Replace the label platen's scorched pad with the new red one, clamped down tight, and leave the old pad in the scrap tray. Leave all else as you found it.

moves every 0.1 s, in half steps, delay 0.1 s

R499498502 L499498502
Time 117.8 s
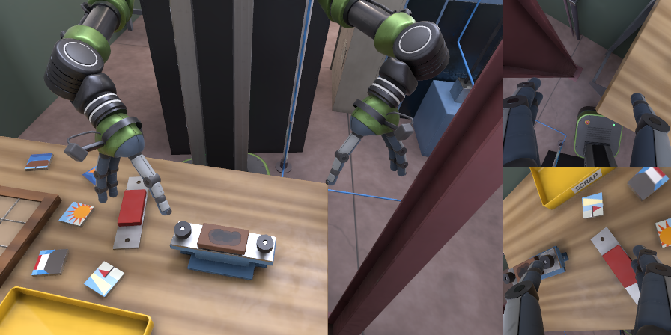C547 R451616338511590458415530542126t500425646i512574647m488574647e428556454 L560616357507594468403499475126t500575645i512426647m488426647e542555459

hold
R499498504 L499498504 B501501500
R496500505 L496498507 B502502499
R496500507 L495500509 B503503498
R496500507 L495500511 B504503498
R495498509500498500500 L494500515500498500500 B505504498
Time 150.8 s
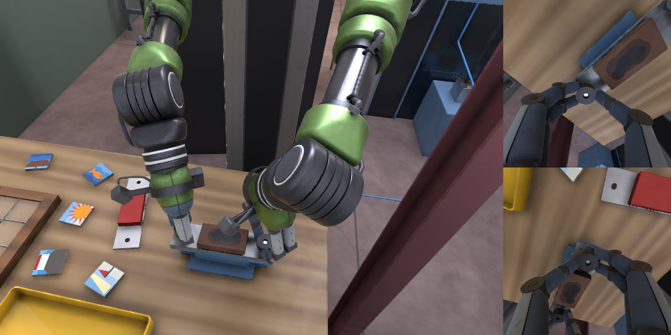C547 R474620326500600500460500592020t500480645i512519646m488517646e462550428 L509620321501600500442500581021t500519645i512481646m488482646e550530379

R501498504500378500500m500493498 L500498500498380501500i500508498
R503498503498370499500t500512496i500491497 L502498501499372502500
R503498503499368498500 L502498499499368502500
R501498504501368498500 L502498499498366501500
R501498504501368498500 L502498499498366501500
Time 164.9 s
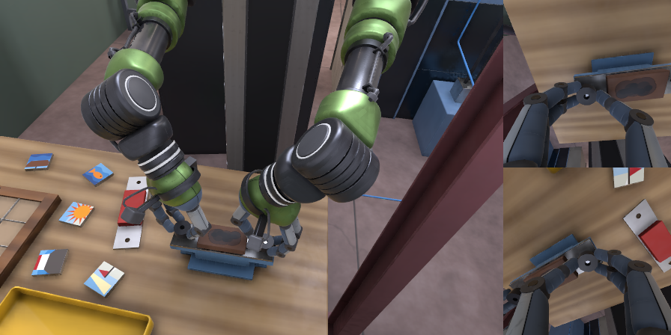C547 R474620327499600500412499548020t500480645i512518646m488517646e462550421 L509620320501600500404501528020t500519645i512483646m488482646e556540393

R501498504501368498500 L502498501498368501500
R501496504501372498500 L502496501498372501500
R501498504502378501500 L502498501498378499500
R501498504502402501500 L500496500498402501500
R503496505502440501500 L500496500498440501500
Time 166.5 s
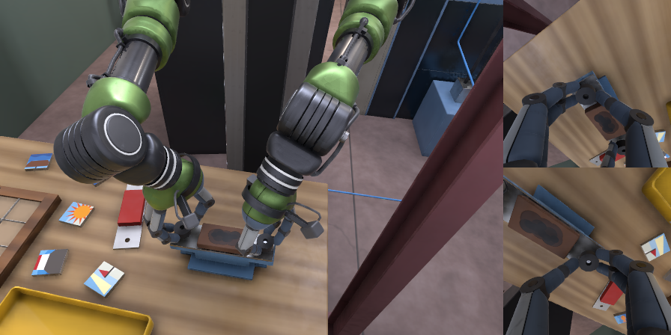C547 R474620327500600501412500453024t500480645i512521646m488520646e461548404 L509620320501600500424501436023t500520645i512481646m488480646e560546407

R501496498498632499500m500501500 L501496504499632502500
R502498501498634499500m500501500 L499494504501636502500
R502500501498634499500m500501500 L499496502501636502500
R502500501498636499500m500501500 L499498502501636502500
R500500500498630499500 L501500502502630501500
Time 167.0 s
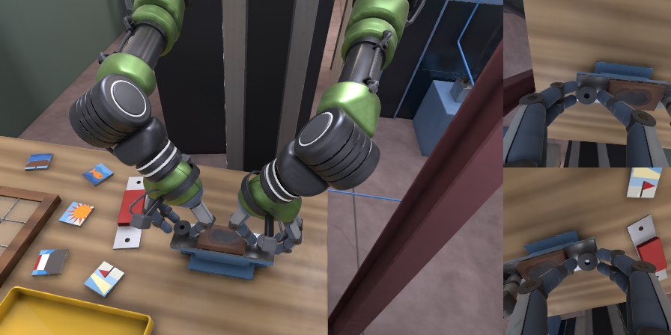C547 R474619327500600501410499544028t500477645i512523646m488522646e462550420 L509619320501600500403501524028t500523645i512478646m488478646e557541394

R500498500498622499500 L501500502502624501500
R502498499496602499500 L501498504502604501500
R502498499496566499500 L501496504502566501500
R504498501498532499500
Rt500499500m500501500 L503496505500508500500
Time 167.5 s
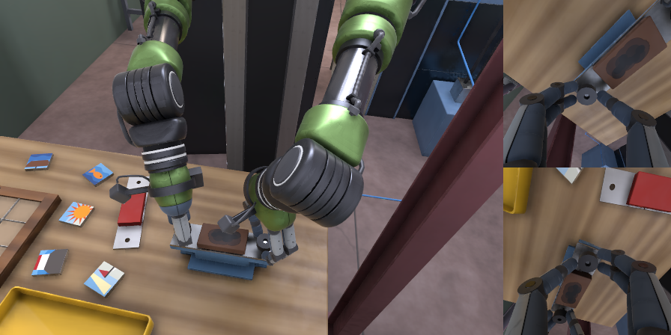C547 R473619326500600500471500596028t500477645i512523646m488522646e462550429 L509620320500600500452500588028t500523645i512478646m488478646e549529378

L501498502i500499500
Lt500501500
Lm500499500
Rt500501500i500498500m500498500 Lt500499501i500502500m500502500
Rt500503500i500496500m500496500 Lt500497501i500505500m500504500
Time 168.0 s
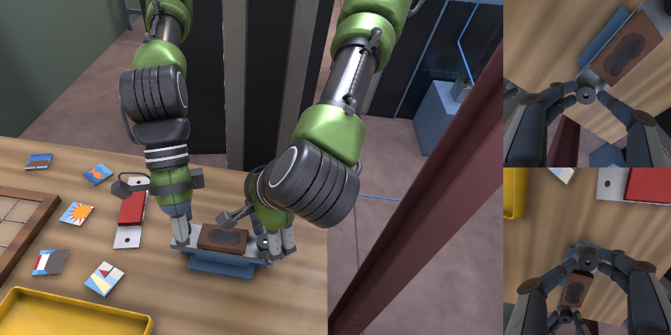C547 R474619326500600500475500597030t500476645i512523646m488523646e462550429 L509620321500600500455500589029t500523645i512477647m488477646e548529378

R499500502500498500500i500496500 L501498502500498500500
R499498504500496500500t500503500i500496500m500496500 L503498503500496500500t500496500i500504500m500504500
R501498502500494500500t500503501i500497500m500501500 L503498503500494500500t500496498i500502499m500501499
R501498502500488500500t500501500i500499500m500499500 L501498502500488500500t500492497i500505498m500505498
R501498502500480500500t500505499i500496499m500496499 L501498502500480500500t500487495i500509497m500508497
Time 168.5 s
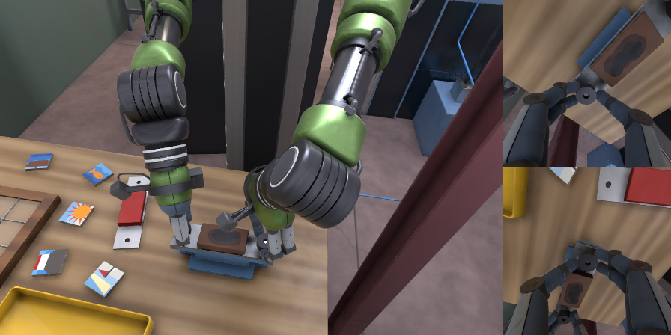C547 R473619326500600500472500596023t500479645i512519647m488520646e462550429 L509620321500600500453500588023t500521645i512481647m488480646e549529378

R501500504500454500500t500509496i500493497m500491497 L502498501498452499500
R501500504500422500500t500507497i500494498m500493498 L502498501498422499500m500509497
R503498505500392500500t500509497i500494498m500493498 L502496501498394499500
R503498503500376500500t500510497m500493498 L502496501499378502500
R503498503498370499500t500512496i500494498m500493498 L502498501499370502500
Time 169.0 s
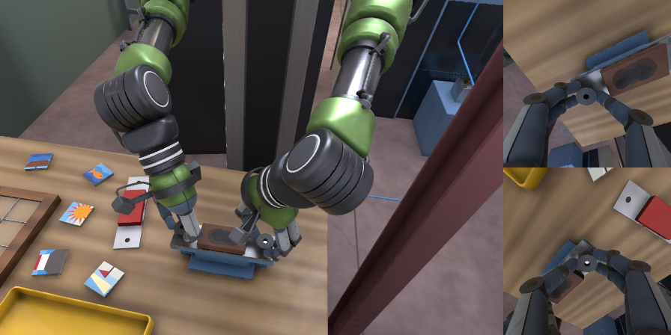C547 R473619326500600501432499573021t500479645i512517646m488518646e462550426 L509620320501600500418501557021t500520645i512483646m488481646e553535385

R503498505498368499500t500513496i500493498m500492498 L502498501499366502500
R503498505499368498500 L502498501498366501500
R503498505500368500500 L502498501498366501500
R503498505502372501500m500491497 L502498501498372501500
R502498507502376501500 L502498501498376501500
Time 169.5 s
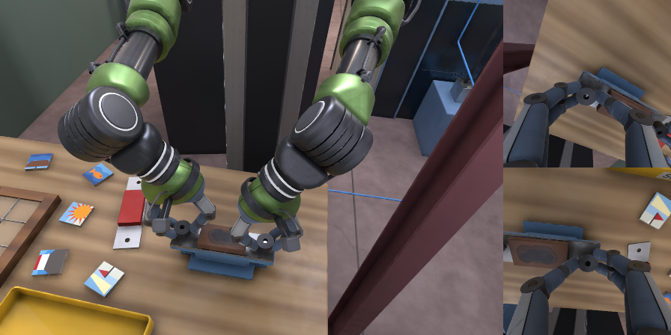C547 R474619327500600499401500486020t500480645i512517646m488518646e461549412 L509620320501600501406501466021t500520645i512483646m488481646e559544402

R500498506502396499500 L502496501498396501500
R501498504502432499500 L500496500496432501500
R501498504
L500496500498490499500
R501498504
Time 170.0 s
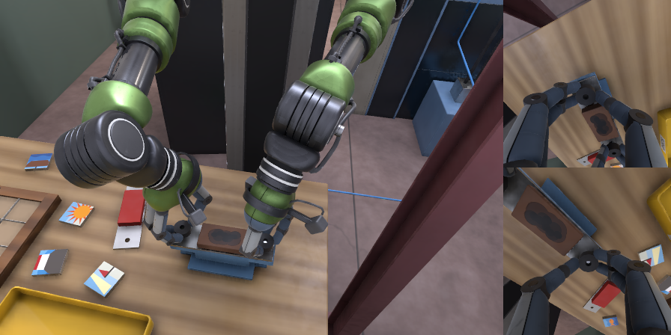C547 R474619327501600500424500435020t500481645i512518646m488519646e462547401 L509620320500600500439500421021t500519645i512483646m488481646e560546409

hold
R501498502500500500500
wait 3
Rt500510496i500491497 Lt500490497
R501498502500508500500t500505499i500496499m500495499 L501498502500506500500t500495499i500504499m500505499
R501498504500520500500t500499500i500501500m500501500 L501498502500516500500t500501500i500499500m500499500
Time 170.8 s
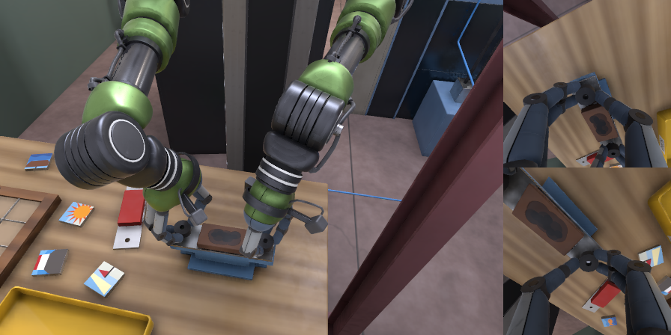C547 R474619327501600500425501434020t500481644i512518646m488519646e462547400 L509620320500600500439500420021t500519645i512482646m488480646e560546409

R501498502500550500500t500498500i500502500m500502500 L501498502500548500500t500502500i500498500m500498500
R499498502499584502500t500497500i500503500m500503500 L501498502500582500500t500503500i500497500m500497500
R499498502499612502500 L501498504500610500500
R500496500500628500500 L499496504499626502500m500499500
R502496501498634499500i500501500 L499496502499632502500m500501500
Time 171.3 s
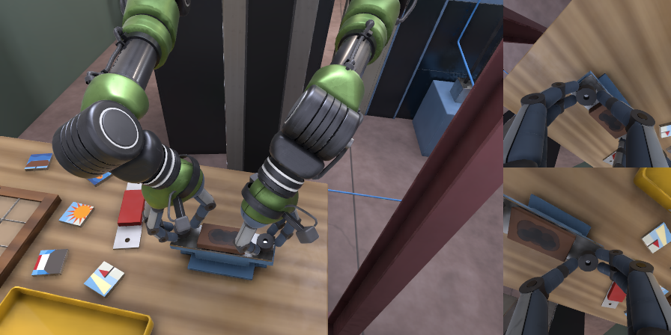C547 R474619327499600500405500468026t500478645i512521646m488522647e461548406 L509620320501600500414501449027t500522645i512479647m488478646e560545406

R502498501498636499500 L499496502501636502500i500498500m500501500
R502500501498636499500 L501498502501636502500
R500500500498636499500i500501500 L501498502502636501500
R500498500498632499500t500499500 L501498502502630501500t500501500
R500496500496624499500i500501500 L501498502502622501500m500499500
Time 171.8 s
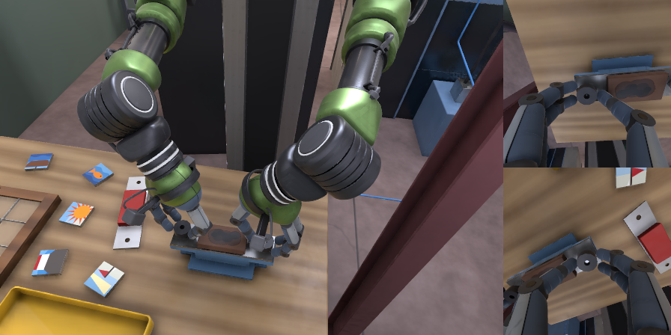C547 R473620327500600502421499561028t500477645i512522646m488523647e462550422 L509620320500600499410501543028t500523645i512477647m488478646e555538390

R502496499496602499500 L501498504502602501500
R502496499496566499500 L501496504502566501500
L501496504500532500500
Rt500499500i500501500
Lt500501500
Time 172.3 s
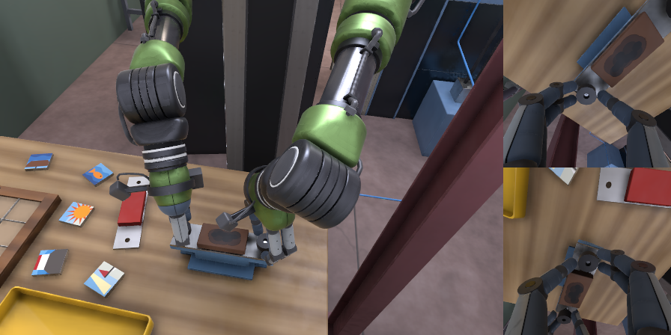C547 R473619326501600500474500597029t500476645i512523646m488523647e462550429 L509619321500600500454500589030t500524645i512477647m488477646e549529378

Lm500499500
hold
hold
Rt500504500i500495500m500495500 Lt500495500i500505500m500504500
R501500502500498500500 L501498502500498500500
R501500502500496500500i500495500m500495500 L501498502500496500500i500505500
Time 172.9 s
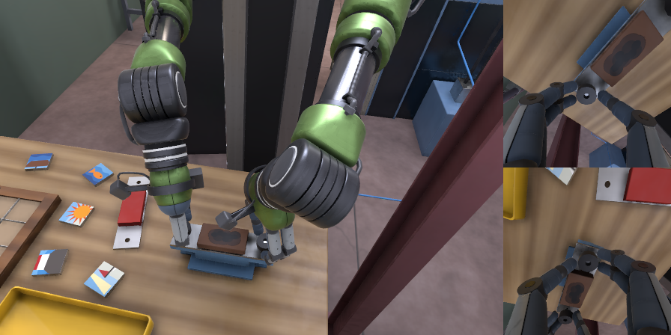C547 R473619326501600500475500597027t500477645i512522647m488521647e462550429 L509619321500600500455500589028t500523645i512479647m488478646e549529378

R501498502500492500500t500504501i500496500m500497500 L501498502500492500500t500499500i500503500m500504500
R501498502500486500500t500503499i500497499m500497499 L501498502500486500500t500496499i500503499m500501500
R501498502500476500500t500508497i500494498m500494498 L501498502500476500500t500493498i500506498m500503499
R501500502500448500500t500511495i500491496m500491496 L501500502500446500500t500491496i500507497m500504498
R503498503499416502500 L502500501498416499500t500492497
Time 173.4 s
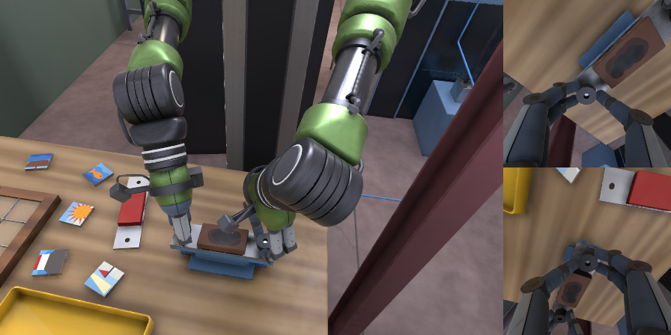C547 R473619326501600500465500594021t500480645i512519646m488518646e462550428 L509619321500600500446500584022t500520645i512481647m488481646e549530379

R503498505499388502500t500512496i500490497m500491497 L500498500498390499500t500490497i500508498m500506499
R503496505498374499500 L502498501498376501500t500489497i500508498m500506499
R503498503501370498500i500491498 L502498501499370502500t500488496i500509497m500507498
R503498503501368498500 L502498501499368502500t500487496i500510497
R503498505500368500500 L502498501499368502500
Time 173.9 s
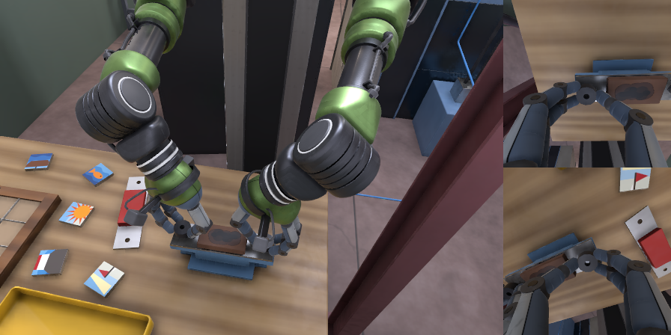C547 R474619326500600500408500539020t500480645i512518646m488517646e462550421 L509619320501600500402501519020t500520645i512482646m488483646e556540393

R501498504500368500500 L502498501498368501500
R503498505501372498500 L502498501498372501500t500489496i500509497m500506498
R501498504502378499500 L502498501498378499500t500488496m500507498
R503496505502402499500 L500498500498404501500t500489496m500506498
R503496505502440501500 L500498500498440501500t500488496m500507498
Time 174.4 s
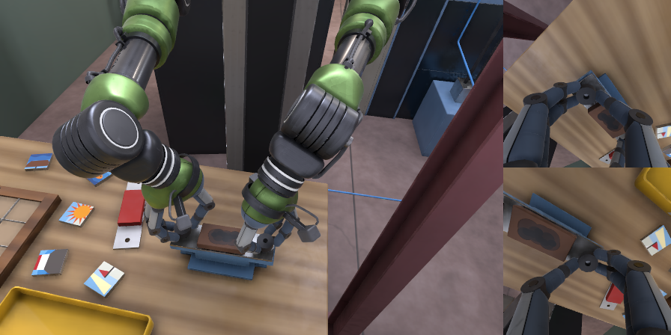C547 R474619327500600499414500450019t500481645i512518646m488517646e461548405 L509619320500600501426501432020t500519645i512482646m488482646e560546407

Lt500490496i500508497m500506498
R501498504 Lt500489496i500510497m500508498
Li500511496m500509497
hold
R501498502500500500500
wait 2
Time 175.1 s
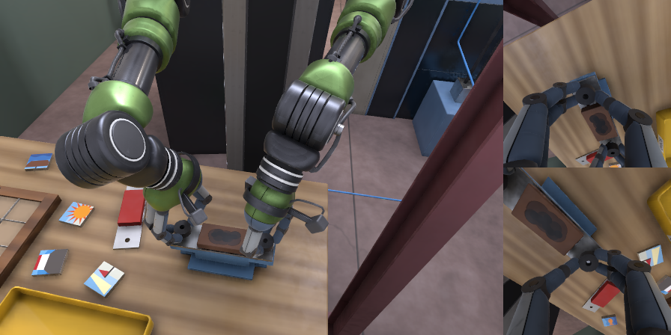C547 R474619327500600500425500434019t500482644i512519647m488518646e462547400 L509619320500600500440500420020t500518645i512481646m488482646e560546409

Rt500510496i500489496m500490497
Rt500509497i500491497m500492498 Lt500491497i500509497m500507498
R501498502500506500500t500504499i500496499m500496499 L502498501500506500500t500496499i500504499m500503499
R501498502500516500500t500499500i500501500m500501500 L501498502500514500500t500501500i500499500m500499500
R501498502500544500500t500498500i500502500m500502500 L501498502501542498500t500502500i500498500m500498500
R501498502500578500500t500497500i500503500m500503500 L501500502501576498500t500503500i500497500m500497500
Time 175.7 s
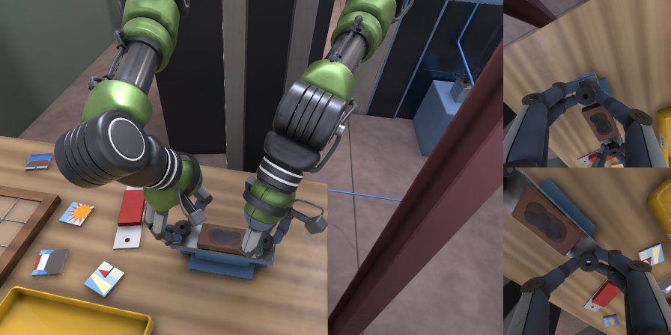C547 R474619327500600500422500437022t500480645i512520647m488519647e462547401 L509619320500600500437500423023t500520645i512480647m488481646e560546409

R501498502500608500500 L501500502500606500500
R502496501498624499500t500498500i500502500 L501498504499624502500t500502500m500498500
R500496500498632499500m500501500 L499496504501632502500
R500498500498634499500m500502500 L499496504501636502500m500500499
R500500500498636499500t500499501i500501500 L499496502501636502500m500501500
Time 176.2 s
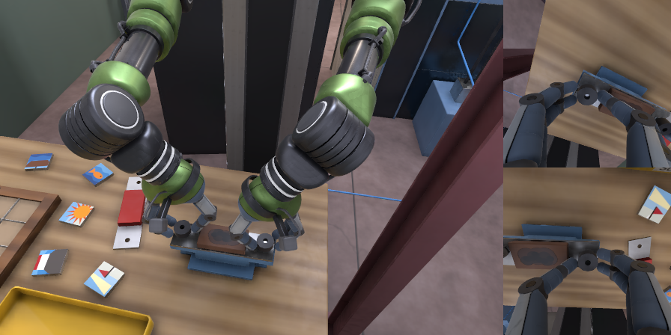C547 R474619327500600500401500512028t500477645i512523647m488522647e461549412 L509620320501600500400501491029t500523645i512478647m488478646e559544402

R502500501498636499500 L499496502501636502500m500500501
R500498500498632499500 L501498502502632501500t500501500i500499500m500499501
R502498501498624499500t500499500 L501498504500624500500
R502496499498608499500 L501498504502610501500
R502496499496574499500 L501496504502574501500
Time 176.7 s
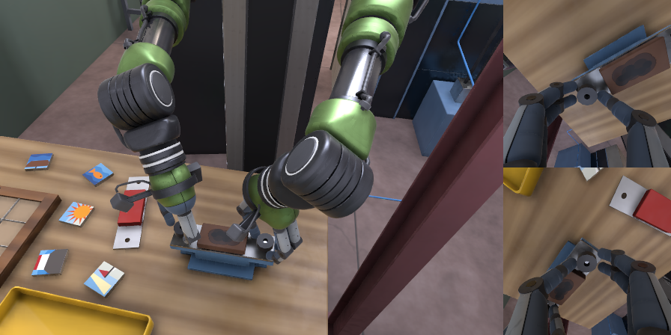C547 R473619327500600501452499588030t500476646i512524647m488523647e462550426 L509620320500600499435501576030t500524645i512477647m488477647e552534384

hold
Lt500501500m500499500
hold
hold
hold
hold
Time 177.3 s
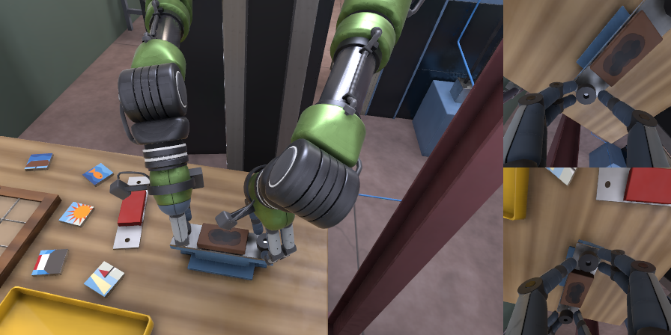C547 R473619326500600499475501597031t500475646i512524647m488523647e462550429 L509619321500600500455500589031t500525645i512477647m488477647e548529378

R501500502t500505500i500494500m500495500 Lt500496500i500505500m500505500
R501500502500498500500 L501498502500498500500
R501498504500496500500t500505500i500494500m500495500 L501498502500496500500t500496500i500505500m500505500
R501498502500492500500t500502499i500498499m500498499 L501498502500492500500i500501500m500501500
R501498502502486501500t500506497i500496498m500495498 L501498502498486499500t500496499i500503499m500503499
R501498502500476500500t500511496i500493497m500492497 L501498502498476499500t500491497i500507498m500507498
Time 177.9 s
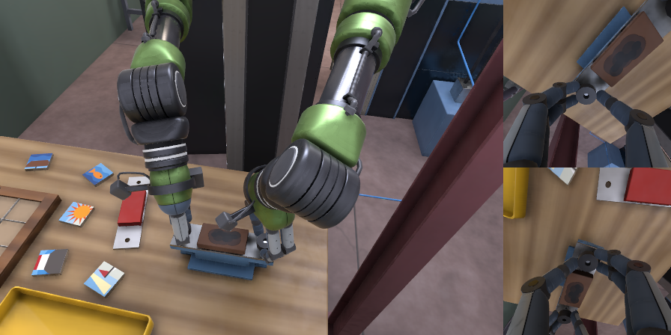C547 R473619326501600500473501596023t500479646i512519647m488520647e462550429 L509619321500600500453500588024t500522645i512481647m488480647e549529378

R503498503500448500500t500512495i500492497m500491497 L501498502498448499500t500488495i500509496m500510496
R503498505500416500500t500512496i500491497m500491497 L502498501499416502500i500508497
R503498505500388500500 L502498501499390502500t500488496i500508497m500511497
R503498505500374500500 L502498501499376502500m500510497
R503496505498370499500i500493498 L502498501499370502500
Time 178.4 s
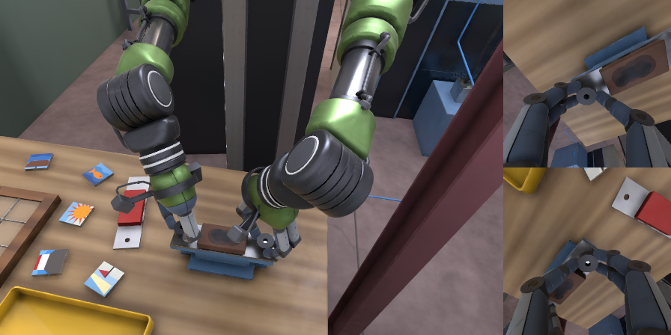C547 R473619326500600501436499577020t500480645i512517646m488518646e462550425 L509619320501600500421501561021t500520644i512483646m488482646e553536386

R503496505498368499500t500512496 L500498500498368501500
R503498505501368498500 L500498500498368499500
R503498505501368498500 L502498501498368499500
R501498504502372499500 L502498501498372501500
R501498504502378501500 L502498501498378501500
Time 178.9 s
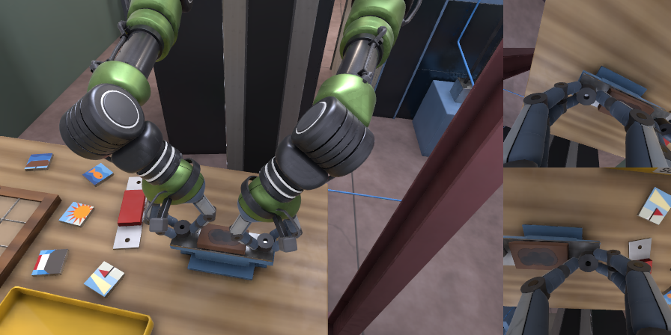C547 R474619327500600499400500492020t500481645i512517646m488519646e461549411 L509619320501600501404501471021t500520645i512483646m488482646e559544402

R501496504502402501500 L500498500498404501500
R501496504502440501500 L500496500498440501500
hold
R501498504 L500498500
hold
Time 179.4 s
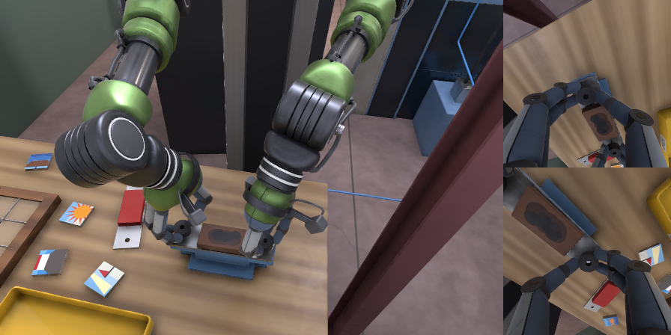C547 R474619327500600500424500435020t500481645i512518646m488519646e462547401 L509619320500600500439500421020t500519644i512483646m488481646e560546409

hold
R501498502500500500500i500491497m500490497 L501498502500500500500
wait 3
R501498502500500500500 L501498502500500500500
hold
hold
Lm500512496
Rt500510497 Lt500490497i500508498
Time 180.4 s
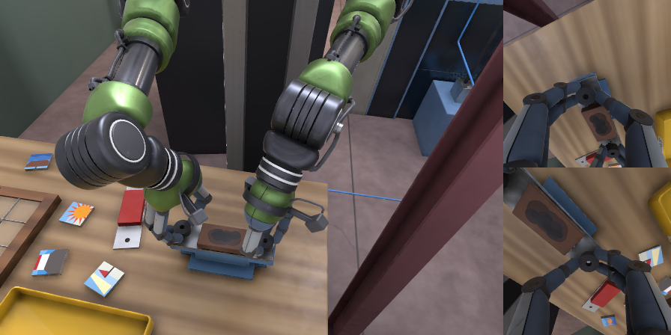C547 R474619327500600500425500434020t500481645i512518646m488519646e462547400 L509619320500600500440500420020t500519644i512483646m488481646e560546409

R501498502500506500500t500505499i500496499m500495499 L501498502500506500500t500495498i500504499m500506498
R501498502500512500500t500499500i500501500m500501500 L500498500500512500500t500501500i500499500m500499500
R501498502498538499500t500498500i500502500m500502500 L501498502500536500500t500502500i500498500m500498500
R501498502498572499500t500497500i500503500m500503500 L501498502502570501500t500503500i500497500m500497500
R499498502500602500500 L501500504502600501500
R501496502500620500500i500502500 L499498504502622501500
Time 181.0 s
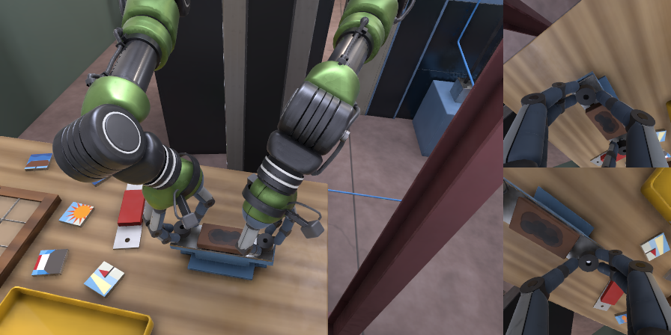C547 R474619327500600500411500455026t500479645i512521647m488522647e461547403 L509619320501600500423501437026t500522645i512480646m488478647e560546408

R502496501500630500500 L499498504499630502500
R502498501500634500500t500499500i500502500 L499496502499636502500
R500500500498636499500 L501496502499636502500i500499500m500499500
R500500500498636499500t500499500 L499496502502636501500
R500498500498632499500t500499500 L501498502502632501500i500499500
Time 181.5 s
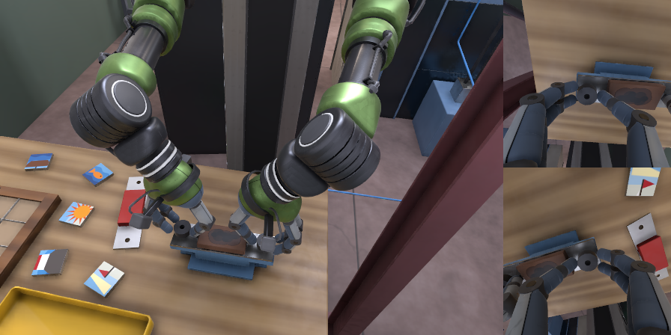C547 R474619327500600501411499546029t500477645i512523647m488523647e462550418 L509619320501600499403501526029t500523645i512479646m488477647e557541396

R500496500498626499500t500499500 L501498502502626501500t500501500i500499500
R502496501498614499500t500499500 L501498504502616501500i500499500
R502498501496582499500 L501496504502582501500t500501501i500499500
L501496504502544501500
hold
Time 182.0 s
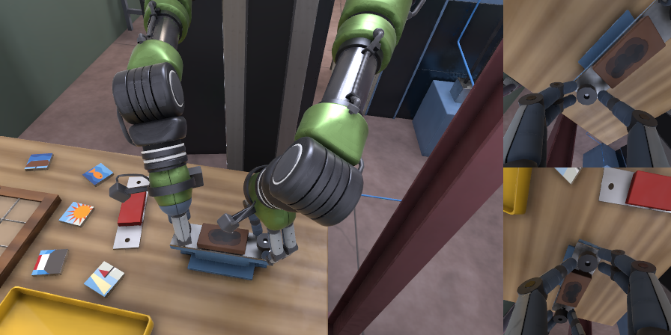C547 R473619326501600500471500596030t500476645i512524647m488523647e462550428 L509619320500600500452500588031t500524645i512477646m488477647e549530379

R503498503499504502500
hold
hold
hold
R500498500500498500500t500504500i500495500m500495500 Lt500494500i500505500m500505500
L499498502500498500500
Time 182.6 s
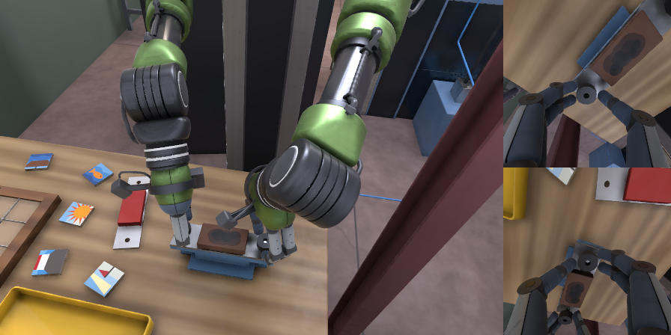C547 R474619326500600500475500597030t500476645i512524647m488523647e462550429 L509619321500600500455500589031t500524646i512477646m488477647e549529378

R499498502500494500500t500504500i500495500m500495500 L501498502500496500500m500505500
R501498502500492500500t500499500i500499500m500499500 L501498502500492500500t500498499i500501500m500501500
R501498502500486500500t500504499i500496499m500497499 L501498502500486500500t500493497i500504498m500504498
R501498502500478500500t500509497i500493498m500494498 L501498502500476500500t500489495i500508497m500507497
R501498502500448500500t500512496i500490497m500491497 L500498500498446499500t500488495i500509497m500508497
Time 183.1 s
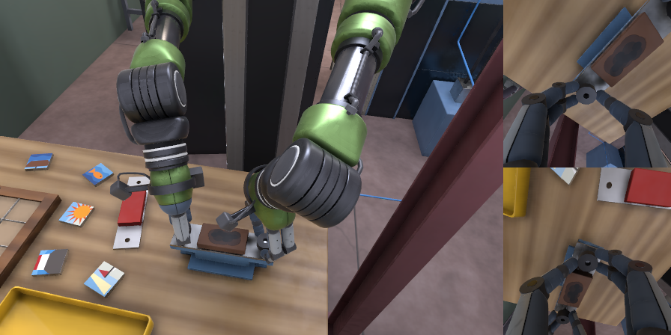C547 R473619326500600500470500596024t500478645i512520647m488519647e462550429 L509619321500600500451500587023t500520645i512480647m488481647e549529378

R503498503500416500500 L500498500498416499500t500488496i500510497m500508498
R503498503500388500500t500512496i500490497m500491497 L500498500498390499500
R503498503500376500500 L502496501498376501500t500488496
R503498503500370500500 L502496501498370501500
R503496503501368498500 L502496499498368501500
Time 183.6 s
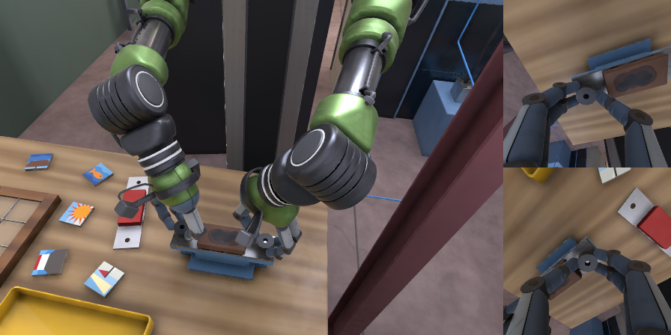C547 R474619326499600500423499563020t500480645i512518646m488517646e462550423 L509619320501600500411501546020t500519645i512481646m488483646e555538389

R503496505501366498500 L502496499499368502500
R501494504501368498500 L502494499498368501500
R501494504501372498500 L502494499498372501500
R503492505500378500500 L502492501496378501500
R503492505500402500500 L501492498496402501500
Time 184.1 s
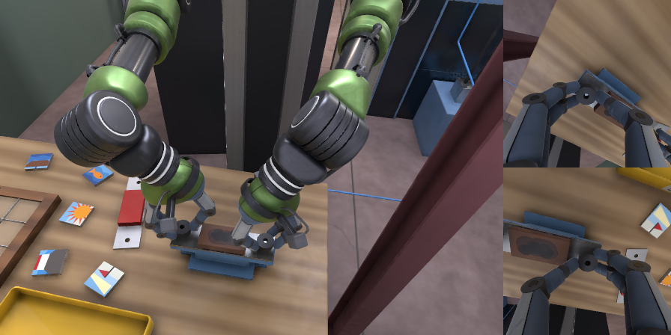C547 R474619327500600500404500473020t500481645i512518647m488517646e461549408 L509619320501600501411501454020t500519645i512482646m488483646e560545405

R503492505500440500500 L501492498496440501500
hold
hold
hold
hold
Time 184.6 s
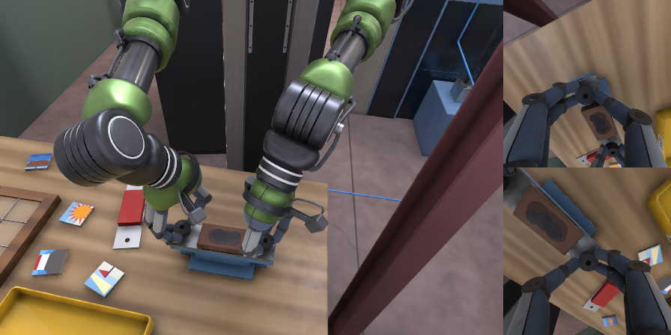C547 R474619327500600499424500435020t500481645i512519647m488518646e462547401 L509619320500600500440500420020t500518645i512481646m488482647e560546409

R501498502500500500500 L501498502500500500500
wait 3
R501498502 L501498502
hold
Lt500490496i500511496m500509496
hold
Rt500507498i500492497m500493498 Lt500493498i500507498m500506498
R501496502500506500500t500502499i500498499m500498499 L502494501500506500500t500498500i500502500m500502500
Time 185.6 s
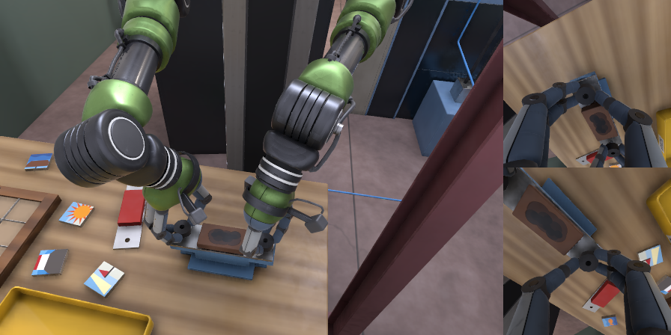C547 R474619327500600500424500435020t500481645i512518647m488518646e462547401 L509619320500600500440500420020t500518645i512481646m488482646e560546409

R501494502500520500500t500499500i500501500m500501500 L502494501500520500500t500501500i500499500m500499501
R501494502500554500500t500498500i500502500m500502500 L501494502500552500500t500502500i500498500m500497500
R501496502500586500500t500497500i500503500m500503500 L501496502500586500500t500503500i500497500m500496500
R501498502500612500500i500503500m500503500 L501498502500612500500i500497500
R502500501500624500500t500498500 L501500502499626502500i500498500
